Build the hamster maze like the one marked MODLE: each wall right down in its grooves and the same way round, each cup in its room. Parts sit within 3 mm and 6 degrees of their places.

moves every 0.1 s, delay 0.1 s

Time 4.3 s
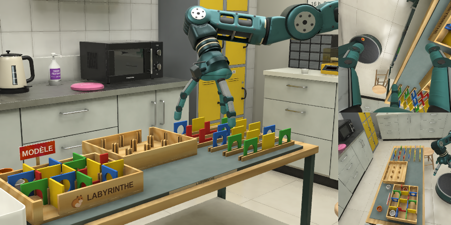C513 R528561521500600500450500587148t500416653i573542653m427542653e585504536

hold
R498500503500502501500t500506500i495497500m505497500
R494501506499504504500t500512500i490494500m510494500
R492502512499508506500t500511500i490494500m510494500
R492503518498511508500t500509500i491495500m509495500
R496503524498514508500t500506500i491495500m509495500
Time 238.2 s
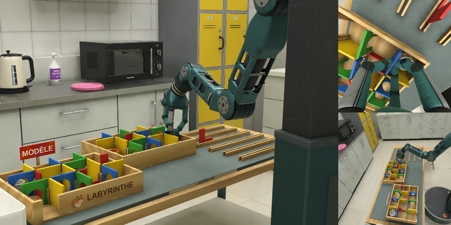C513 R505602638493599508567511427002t500486653i506503651m494503652e550562563

hold
hold
Rt500513493i486492490m514492490
R500501500t500505498i495497497m505497497
Rt500499500i501500500m499500500
Rt500499500i501501500
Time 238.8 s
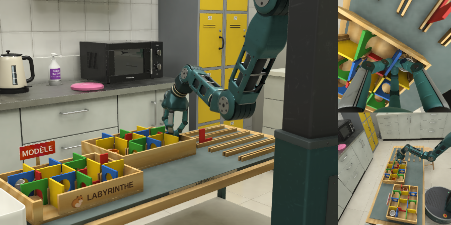C513 R505603638492599508567511427002t500486653i506504652m494504652e550562563

R500500500t500499500i502501500m499501500
R500498500t500498500i502501500m498501500
R499490500t500495499i506503500m493504500
R501480501t500489499i512507500m486508500
R508472505499500501500i512507500
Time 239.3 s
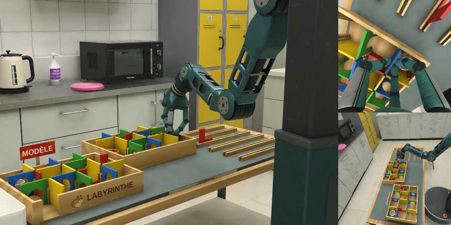C513 R505599638492599508567511427018t500478653i513507652m487508652e550562564

R517470510497500501500t500496500i509505501
R528478518494500501500t500501500
R538489524492500502500
R544497527491501502500
R544501527492501502500
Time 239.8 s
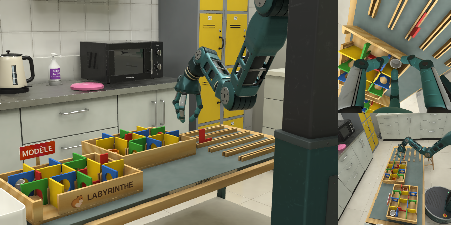C513 R521590648490599497566505425034t500475652i522512653m478513652e555555576

R538508523493500502500
R530516518494500502500
R518519511
R508518505499500500500
R502512502
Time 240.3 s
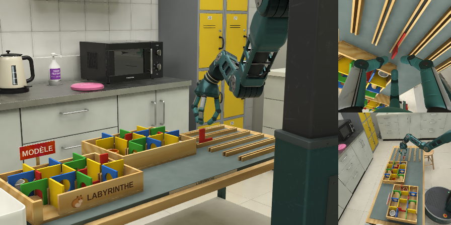C513 R534596656487598489566500425034t500475652i522512653m478513652e561550584

hold
hold
hold
R499506499t500503500i497498500m502499500
R499511499t500505500i495497500m504498500
R499513500t500505500
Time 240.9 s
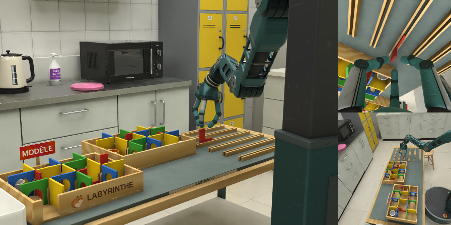C513 R534599656487599489566500425033t500476652i521512653m478512652e562550584

R499512501t500505500i495497500m504498500
R500509500t500505500i495497500m504498500
R500506500t500505500i495497500m504498500
Rt500505500i495497500m504498500
Rt500505500i495497500m504498500
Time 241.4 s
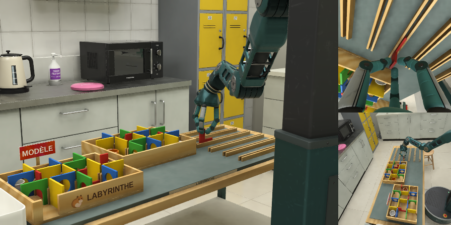C513 R534605656487598489566500425015t500485652i513507653m485509652e562550584

Rt500505500i495497500m504498500
Rt500500499i499499499m504497500
Rm505497500
Rt500500499m505497499
Rm505497500
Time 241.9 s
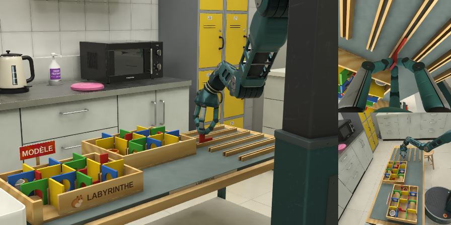C513 R534605656487599489566500425009t500485652i511506653m490506653e562550584

Rt500504498i495497497m504498497
Rt500511495i487493493m511494493
R500498500t500516491i482489488m517490487
R500490500t500517491m517490488
R500479500i485491490
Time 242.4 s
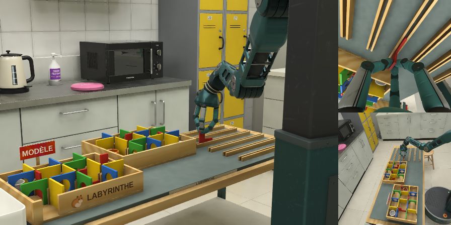C513 R534605656487599489566500425003t500486652i506504650m494504651e562550584

R500467500m515490489
R499459500501500500500i486491490m515490489
R494457503505498500500i486491490m515490489
R488462506509497500500i486491491m515490489
R483477510513496500500i487490491m514489490
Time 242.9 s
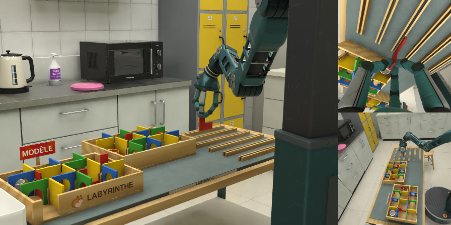C513 R533585657487599494568504426002t500486652i506504650m494504651e560549585

R480492512516495500500i487490491m514489490
R479500513518494500500t500517491i487490491m514489490
R480501513518494500500i487490491m514489490
R479501513518494500500i487490491m514489490
R479500513518495500500i487490491m514488490
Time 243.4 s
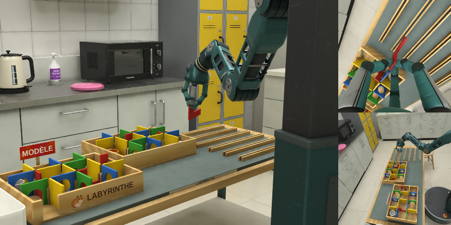C513 R523582664487597520574523436002t500486652i506504650m494504651e557552581

R481501512517495500500i487489491m513488490
R483500510516492499500i487489491m513488490
R490501506512478492500i488489490m513488489
R497500503509463483500i488489490m513488489
R500499502509456479500i488489490m513487489
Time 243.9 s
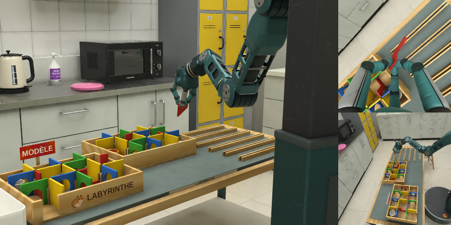C513 R514582670484588544589532468002t500486652i506504651m494503651e555553579

R500500501509454478500i488489491m512487490
R500500500508454477500i488488491m512487490
R500499500508454477500i489488491m512487490
R500499500508455477500i489488491m512487490
R500499500508455477500t500517490i489488491m512487490
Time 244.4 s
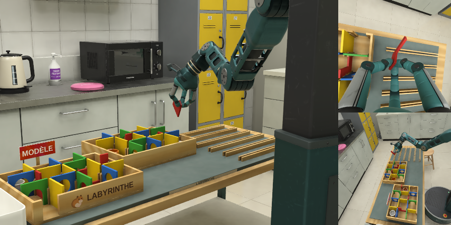C513 R514582670484588544590495543002t500486652i506504650m494503651e554543589

R500499500508455477500i489488491m511487490
R499499500508454477500i489488491m511487490
R499499500508454477500i489488491m511486490
R499500500508455477500i489488491m511486490
R499500500508455477500i490488491m511486490
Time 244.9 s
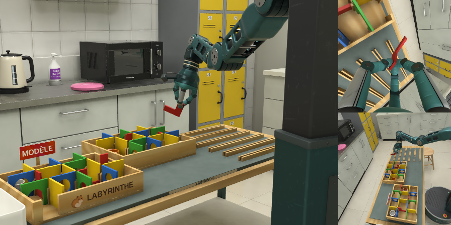C513 R514582671483588544510457590002t500487652i506504650m494504651e545527598

R499500499508454477500i490488491m511486490
R500499500509455477500i490488492m511486491
R500500500509455477500i490488492m510486490
R500500500509454477500i490488492m510486490
R500500499509454477500i490488492m510486490
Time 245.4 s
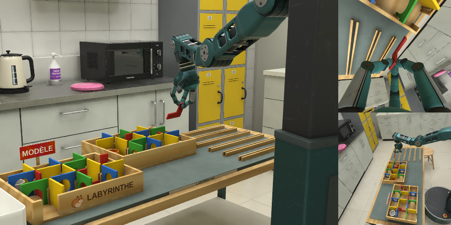C513 R514581671483588544433457560002t500487652i506504650m494504651e538528595

R500500499509455476500t500518490i491488492m510486491
R500500500509455476500i491488492m510486491
R500500500509455477500i491488492m510486491
R501500499509455477500i491488492m510486491
R500501499509455477500i491488492m509486491
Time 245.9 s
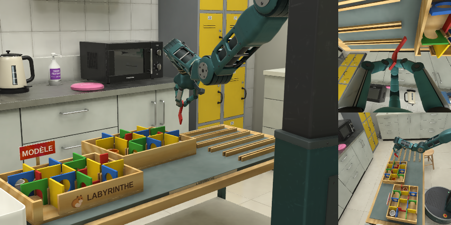C513 R513581671483588544402491480002t500487652i506504650m494504651e537541585

R500501499508455477500i491488492m509486491
R500500500509455477500i492488493m509485492
R499500497508457479500i492487493m509485492
R489500484504467486500i492487493m509485492
R478500471499478493500i492487493m509485491
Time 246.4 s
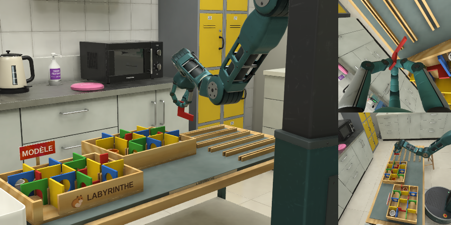C513 R513582670484589543454532417002t500487652i506504650m494504651e544554574

R470500461496482496500i492487493m509485491
R467500457495482497500i492487493m509485491
R466500457494482497500i492487493m509485492
R467500458494482497500i492487493m509485492
R468500459494481496500i493487493m509485492
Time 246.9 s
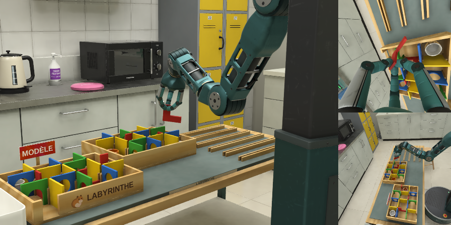C513 R496581648478593530494529404002t500487652i506504651m494504651e542560563

R468500459494481496500i493487493m509485491
R467500459494482497500i493487493m509486491
R467500458494482497500i493486493m509486491
R467500458494482497500t500518489i493486493m508486491
R467500459494482497500i493486493m508486491
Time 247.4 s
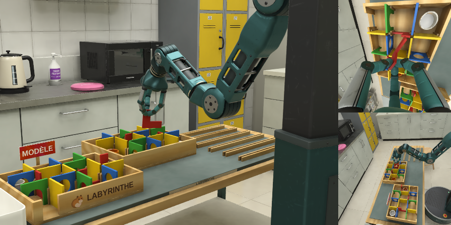C513 R480582627477596514525520405002t500487652i506504651m494504651e538560559

R467500459494482496500i493486493m508486492
R467500458495482496500i493486493m508486492
R469501461495483497500i493486493m508486492
R472502465495485498500i493486493m508486492
R479504473496489498500i493486493m508486492
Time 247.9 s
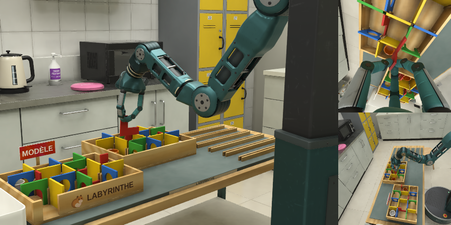C513 R463582604482598498556508418002t500487651i506504651m494504651e530558556

R485505481497492499500i493486493m508486492
R492503490i493486493m508486492
Ri493486493m508486492
R501500500500500500500t500519489i493486493m508486492
Ri493486493m508486492
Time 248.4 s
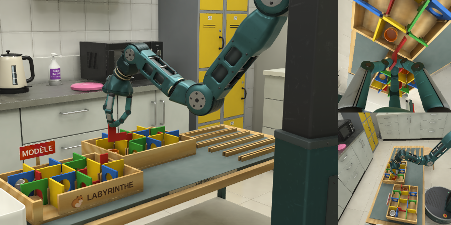C513 R456584595485598491566504425002t500487651i506504651m494504651e527556554

R500501501i493486493m508486492
R500505501501499498500i493486493m508486492
R501510500501499497500i493486493m508486492
R501514499i493486493m508486492
R500517499500500499500i493486493m508486492
R500518500i493486493m508486492
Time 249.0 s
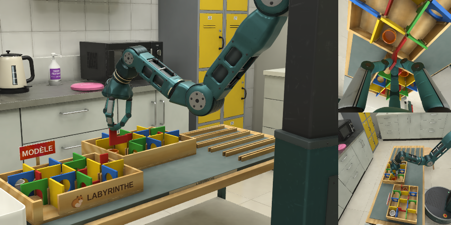C513 R457588595488599492567502426002t500487651i506504651m494504651e527557553

R500517500i493486493m508486492
R500518500i493486493m508486492
R500519500i494486493m508486492
R500518500i494486493m508486492
R501516500i494486493m508486492
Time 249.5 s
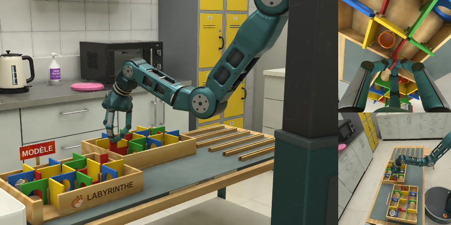C513 R457597595488599492567502426002t500487651i506504651m494504651e529558552

R500513500i494486493m508486492
R500509500501500500500i494486493m508486492
R500504500i494486493m508486492
Ri494486493m508486492
Ri494486493m508486492
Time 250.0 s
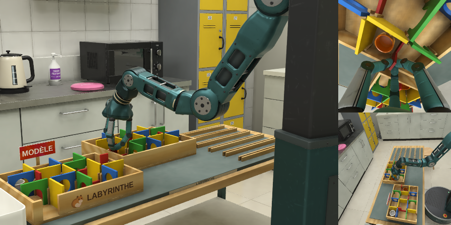C513 R457603595488599493567503426002t500487651i506504650m494504651e530559551

R501500500i494486493m508486492
Rt500515492i495490495m506490494
R500501500t500505498i498496499m502496499
Rt500499500i501500500m499500500
Rt500499500i501501500
Rt500499499i502501499m498501499
R500500500t500499499i502501500m498501500
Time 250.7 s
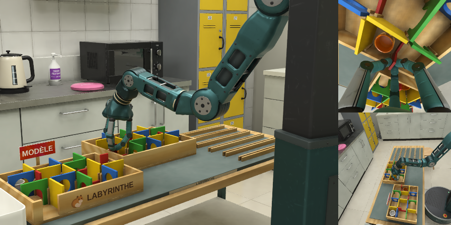C513 R457603595488599493567503426006t500484652i508504651m492504651e530559551

R500498500t500495499i507504500m493504500
R500490500t500487500i514508501m486508501
R500479500t500483501i517510502m483510501
R500467500t500482501i518510502m482511501
R500459500t500483501i517510501m483510501
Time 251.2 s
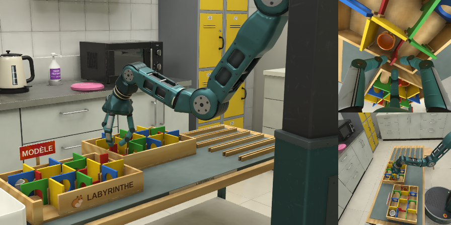C513 R457595595488599493567503426045t500466652i525514652m475514652e529558552

R500453501t500483500i517510500m483510500
R502452499t500483500i517510500m483510500
R507458492t500483500i517510500m483510500
R513467485t500482500i516509500m484509500
R515481483t500482500i516509500m484509500
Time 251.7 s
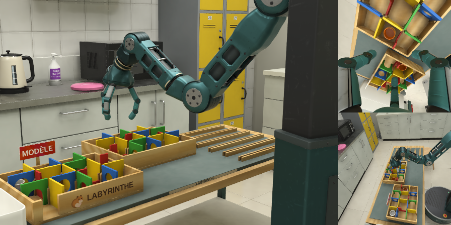C513 R459574593488599493567503426096t500442653i548528653m452528653e524554555

R514493485t500485500i516509500m484509500
R508499491t500485500i516509500m484509500
Ri513507499m487507499
R500501500t500492499
hold
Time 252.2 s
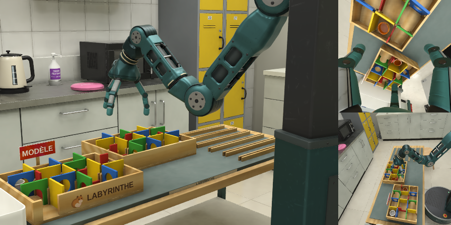C513 R463571588488599493567503426148t500418653i572541652m428541652e526556552

Rt500498500
hold
hold
Rt500501500
hold
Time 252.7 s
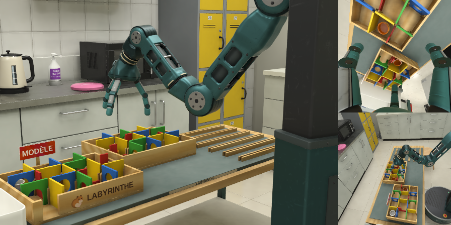C513 R463571588488599493567503426148t500415653i573542652m427542652e526556552

hold
hold
hold
hold
hold
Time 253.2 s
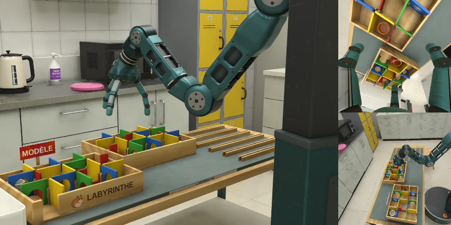C513 R463571588488599493567503426148t500416653i573542652m427542652e526556552

done
